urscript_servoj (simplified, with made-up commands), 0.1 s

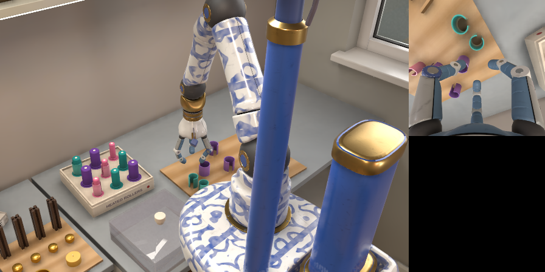R joints 20 35 0 120 -1 25 -38, 430 -133 873, 0 -1 -100, 94 33 0, 48, tips 0 -32 147, 28 16 146, -27 16 147. Torso joints 587. Base. Camera -419 674 1750, 58 -59 -56, -70 -71 2
servoj([0.3448, 0.6098, 0.0045, 2.0945, -0.0185, 0.4342, -0.6658])
rq_move(170)
set_thumb([0.000, -0.032, 0.147])
set_index([0.028, 0.016, 0.146])
set_middle([-0.027, 0.016, 0.147])
set_torso([0.587])
set_base([0.000, 0.000, 0.0000])

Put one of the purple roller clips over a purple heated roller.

servoj([0.4414, 0.6492, 0.0141, 2.0846, -0.0389, 0.4045, -0.7584])
set_thumb([0.000, -0.031, 0.147])
set_index([0.027, 0.016, 0.147])
